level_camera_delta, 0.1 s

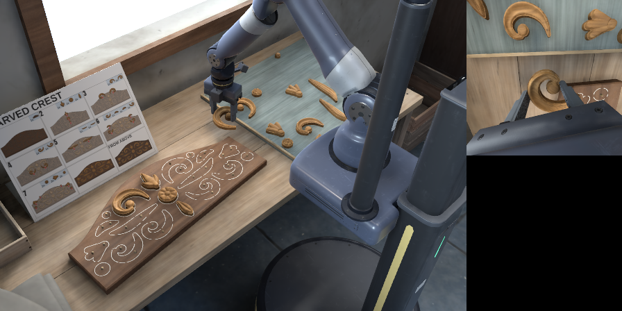R -26 1054 1256, 1 100 1, 85 -1 -52, 62. Base. Camera 1136, 0 70 71, 100 0 0

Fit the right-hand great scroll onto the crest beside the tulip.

R462500450499525501490 B500500500
